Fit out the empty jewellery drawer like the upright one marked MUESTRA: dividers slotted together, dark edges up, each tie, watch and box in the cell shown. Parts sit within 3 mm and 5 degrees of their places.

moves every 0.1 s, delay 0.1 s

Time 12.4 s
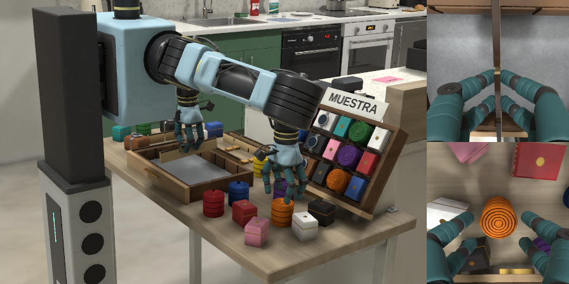C518 R545641584500600500444500583055t519464631i519535631m481535631r481465631e537563511 L483639666503600503556500417000t519507630i519492631m481493631r481509630e434562720

hold
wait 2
L498502500502501501500
L498504500504503502500
L498506500504503502500
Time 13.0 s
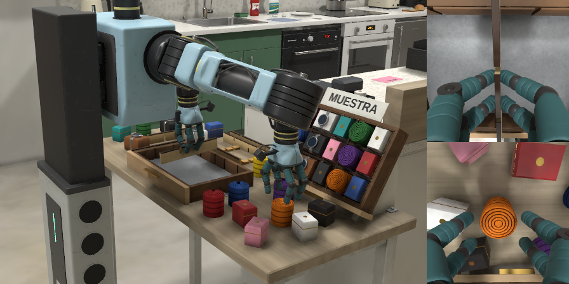C518 R545641584500600500444500583055t519464631i519535631m481535631r481465631e537563511 L483640666503600503556501417000t519507630i519492631m481493631r481509630e434563720

L498507500
L498507499t500475485
L497506499
L497505498
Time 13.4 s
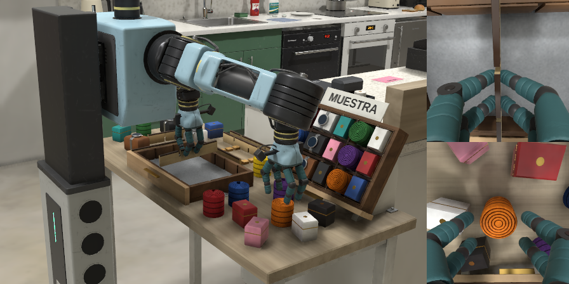C518 R545641584500600500444500583055t519464631i519535631m481535631r481465631e537563511 L483642666502600506554504416000t519508630i519492631m481493631r481509630e437563719

L498505499499500502500
L499506499497500504500
L499507499
L498508499498500502500
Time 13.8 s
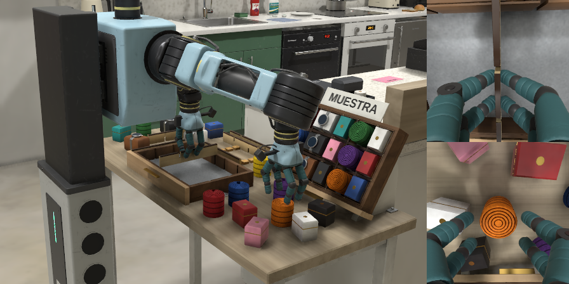C518 R545641584500600500444500583055t519464631i519535631m481535631r481465631e537563511 L483644666499600504554504416000t519508630i519492631m481493631r481509630e437564719

L497499499500500500500
Lt500474484
hold
hold
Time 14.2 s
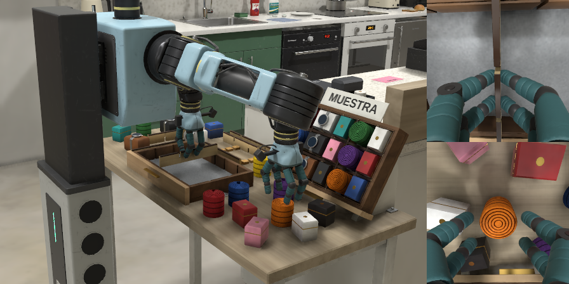C518 R545641584500600500444500583055t519464631i519535631m481535631r481465631e537564511 L483644666499600504553504416000t519507630i519492631m481493631r481509630e437564719

hold
hold
L497496499500500501500
L498493499
L498490499
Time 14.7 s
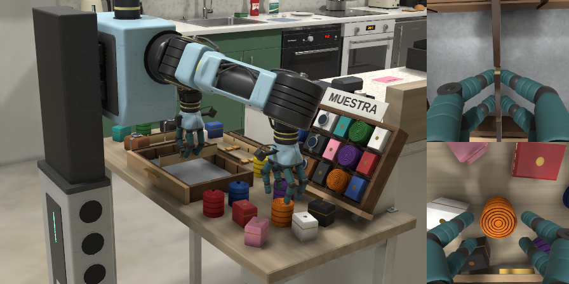C518 R545641584500600500444500583055t519464631i519535631m481535631r481465631e537563511 L483644666499600504553504416000t519507630i519492631m481493631r481509630e437564719

L499490500
hold
L499496501
hold
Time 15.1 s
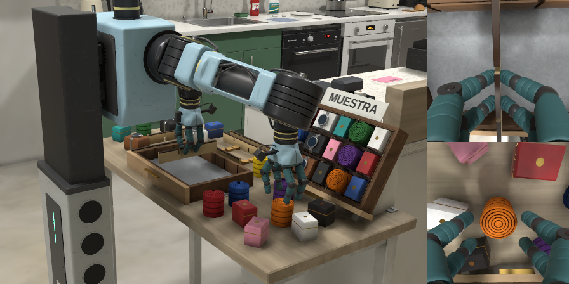C518 R545641584500600500444500583055t519464631i519535631m481535631r481465631e537563511 L483641666498600504553505416000t519507630i519492631m481494631r481509630e437563719

L499499500
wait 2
L500501500500500498500
L500502500500500495500
L500504500500500494500
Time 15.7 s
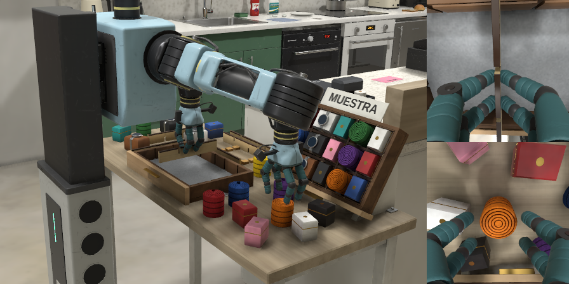C518 R545641584500600500444500583055t519464631i519535631m481535631r481465631e537563511 L483640666498600504553505416000t519507630i519492631m481494631r481509630e437563719

L499506500
L499507500
L498506499
L497505499
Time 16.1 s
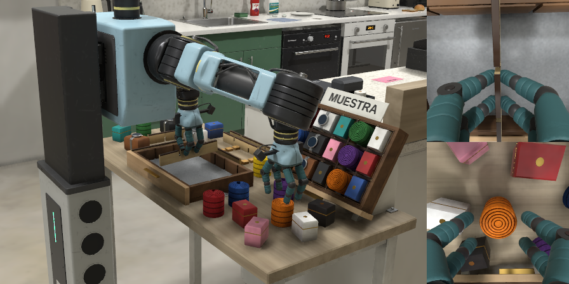C518 R545641584500600500444500583055t519464631i519535631m481535631r481465631e537563511 L483642666503600504554502416000t519507630i519492631m481494631r481509630e435564720

L498505499499500502500
L498506500497500504500
L499507499
L498508499
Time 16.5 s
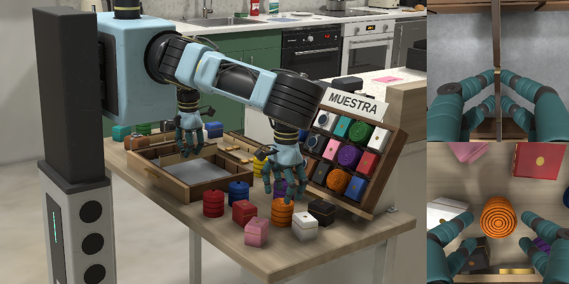C518 R545641584500600500444500583055t519464631i519535631m481535631r481465631e537563511 L483644666501600503554502416000t519507630i519492631m481494631r481509630e436565720

L498499499500500500500
hold
hold
hold
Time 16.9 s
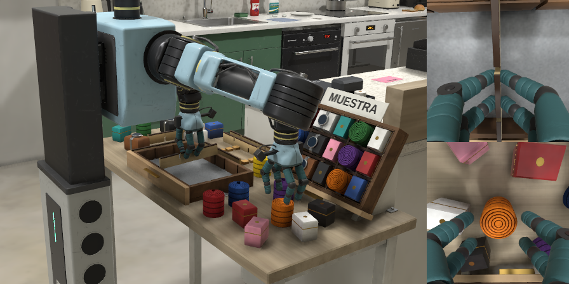C518 R545641584500600500444500583055t519464631i519535631m481535631r481465631e537563511 L483644666501600502554502416000t519507630i519492631m481494631r481509630e436565720

L498499499
hold
L497498499499501501500
L497494499
L497491499
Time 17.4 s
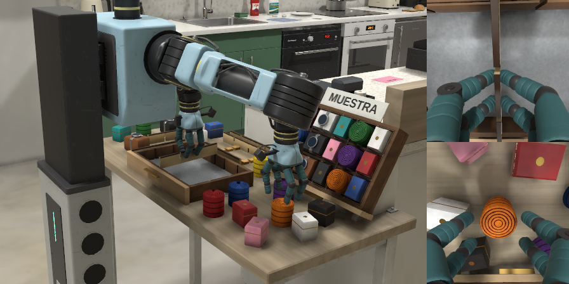C518 R545641584500600500444500583055t519464631i519535631m481535631r481465631e537563511 L483644666500600502553502415000t519507630i519492631m481494631r481509630e436565720

L498489499499500501500
L499490500
L500493500
hold
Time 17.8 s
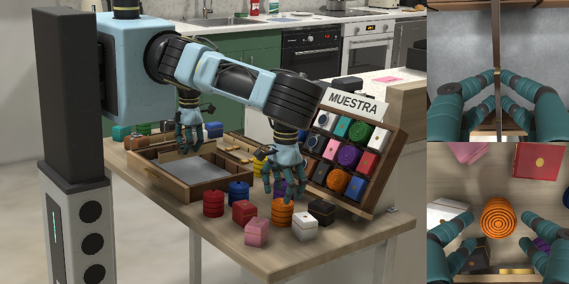C518 R545641584500600500444500583055t519464631i519535631m481535631r481465631e537563511 L483641666500600501553501415000t519507630i519492631m481494631r481509630e435563720

hold
hold
hold
L499501500501500498500
L499503500502500496500
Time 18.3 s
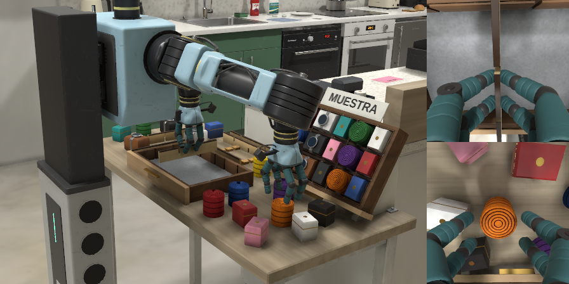C518 R545641584500600500444500583055t519464631i519535631m481535631r481465631e537563511 L483640666499600501553501415000t519507630i519492631m481494631r481509630e435563720

L499506500502501496500
L499507499502501497500
L499507499
L498505499
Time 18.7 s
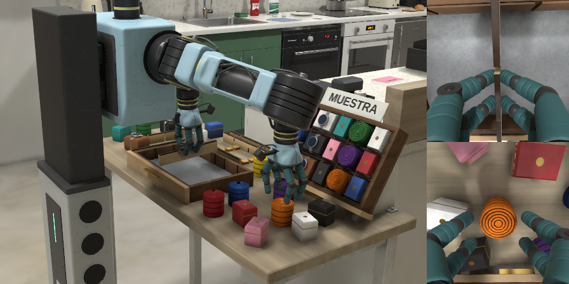C518 R545641584500600500444500583055t519464631i519535631m481535631r481465631e537563511 L483642666503600503553501415000t519507630i519492631m481494631r481509630e434564720

L497505499500500500500
L498505499498500502500
L498507499497500504500
L498508500
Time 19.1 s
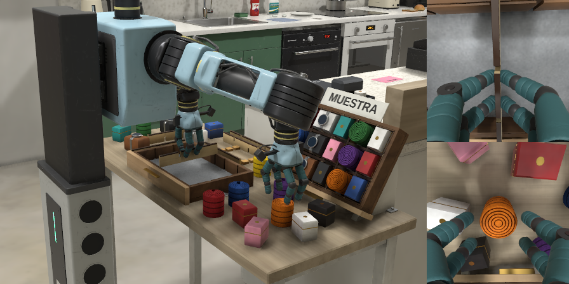C518 R545641584500600500444500583055t519464631i519535631m481535631r481465631e537563511 L483643666502600502553501415000t519507630i519492631m481494631r481509630e435565720

L498508500
L498499499500500500500
hold
hold
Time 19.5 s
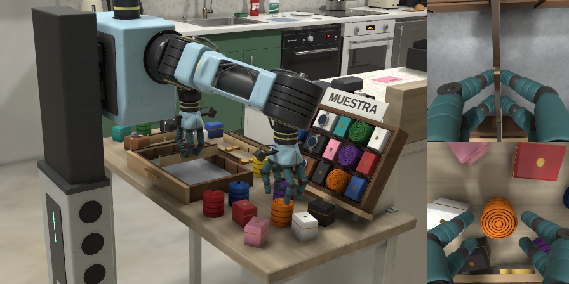C518 R545641584500600500444500583055t519464631i519535631m481535631r481465631e537563511 L483644666500600501552501415000t519507630i519492631m481494631r481509630e435565720

hold
hold
hold
L497494498499500500500
L497488499
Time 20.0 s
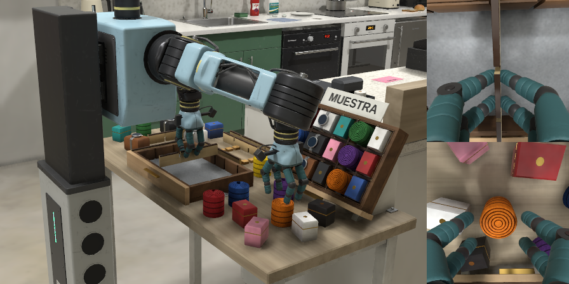C518 R545641584500600500444500583055t519464631i519535631m481535631r481465631e537563511 L483644666500600501553501415000t519507630i519492631m481493631r481509630e435565720

L498488499
hold
hold
hold
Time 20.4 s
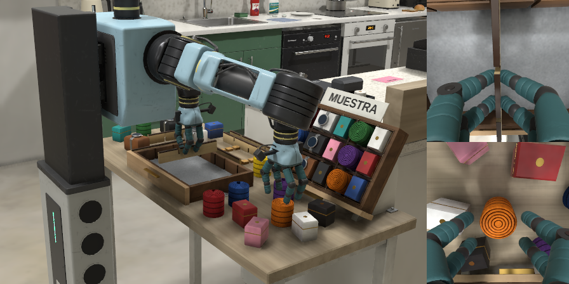C518 R545641584500600500444500583055t519464631i519535631m481535631r481465631e537563511 L483640665500600500553500415000t519507630i519492631m481494631r481509630e434564720

hold
hold
L498500501501499500500
L498502502504499498500
L499503502505499497500
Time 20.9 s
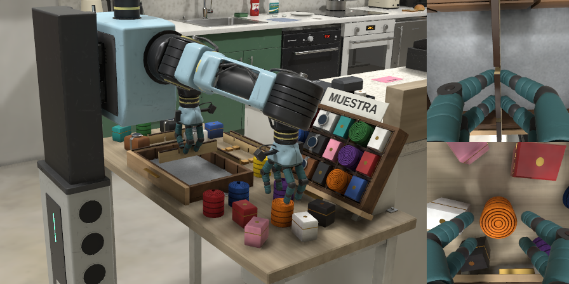C518 R545641584500600500444500583055t519464631i519535631m481535631r481465631e537563511 L483640665500600501553501415000t519507630i519492631m481494631r481509630e434564720

L499505501
L499506500
L498506500
L497505499
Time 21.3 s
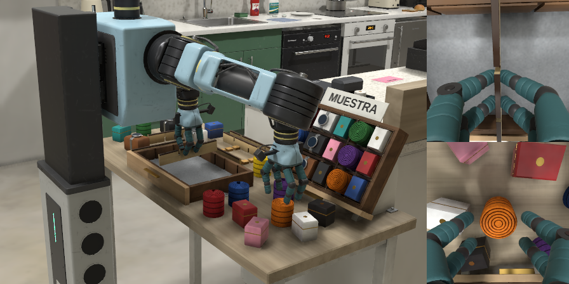C518 R545641584500600500444500583055t519464631i519535631m481535631r481465631e537563511 L483642666502600505553503416000t519507630i519492631m481494631r481509630e435564720

L497505499499500502500
L499506500497500504500
L500507500
L501507500
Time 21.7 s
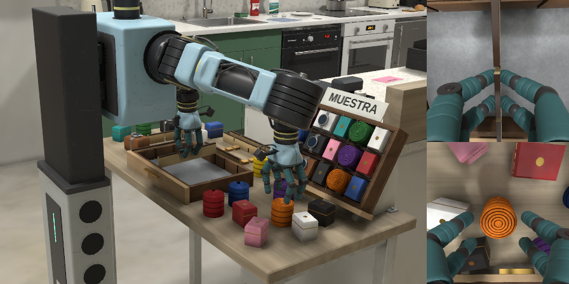C518 R545641584500600500444500583055t519464631i519535631m481535631r481465631e537563511 L482644666501600504553503415000t519507630i519492631m481493631r481509630e435565720

L501507500
L501507500
L500507499
L500507499
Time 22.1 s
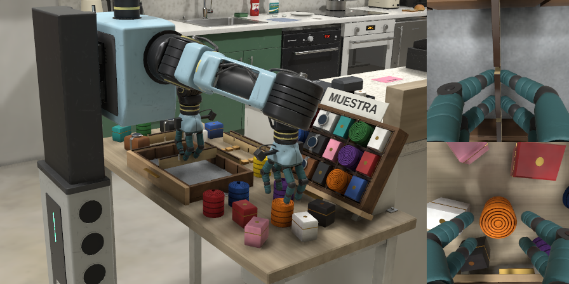C518 R545641584500600500444500583055t519464631i519535631m481535631r481465631e537563511 L483646666499600502553503415000t519507630i519492631m481493631r481509630e436566719

L500507499
L499508499
L499508499
L499508499
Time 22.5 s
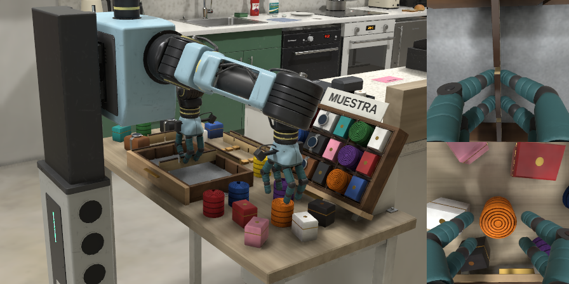C518 R545641584500600500444500583055t519464631i519535631m481535631r481465631e537563511 L483649666499600503553503415000t519507630i519492631m481493631r481509630e437567719

L500507499
L500507499
L500505499
hold
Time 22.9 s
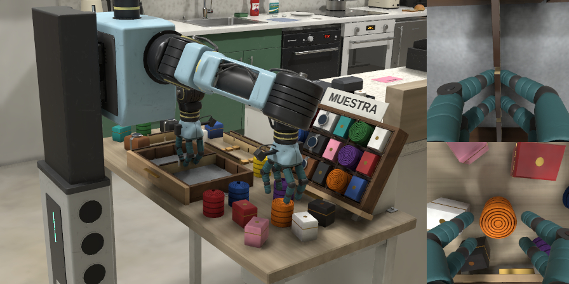C518 R545641584500600500444500583055t519464631i519535631m481535631r481465631e537563511 L483651666498600503553503415000t519507630i519492631m481493631r481509630e437569718

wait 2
Lt500482490i500528482m500527482r500474484
Lt500496498i500507497m500507497r500493497
Lt500502500i500498500m500498500r500502500
Lt500504500i500497500m500497500r500504500
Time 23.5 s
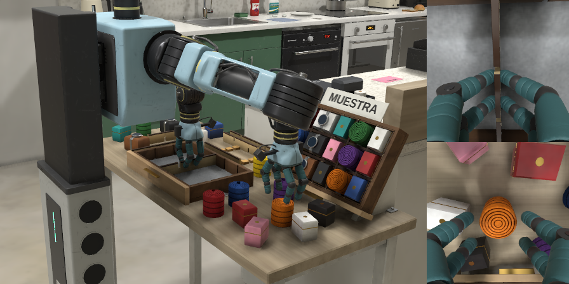C518 R545641584500600500444500583055t519464631i519535631m481535631r481465631e537563511 L483652666499600503553503415001t519508630i519491631m481492631r481509630e437569718

L499500500t500504500i500497500m500497500r500504500
hold
L499500500t500501500r500501500
Lt500501500i500498499m500497499
L499497500t500502501i500498500m500497500r500501501
L499490500i500498500m500497500
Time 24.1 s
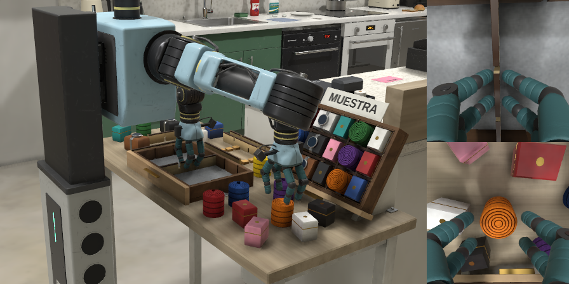C518 R545641584500600500444500583055t519464631i519535631m481535631r481465631e537563511 L483652666499600502553503415009t519512630i519487631m481488631r481513630e437569718

L501480502499498500500t500502501
L505470506499494499500i500499500r500501500
L512466514498487499500m500499500
L522469525496478497500e487483505
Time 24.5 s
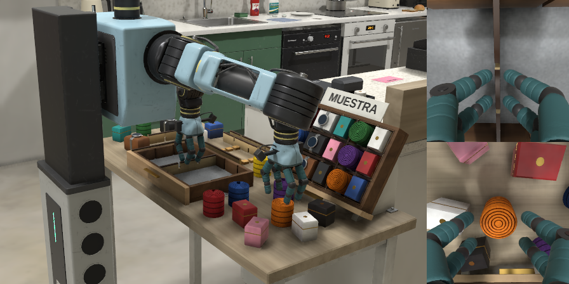C518 R545641584500600500444500583055t519464631i519535631m481535631r481465631e537563511 L483647666499600502555502417013t519514631i519486631m481486631r481514631e436567719

L530478534495470496500
L536487540495465494500
L538493542495462493500
L539497543496461493500
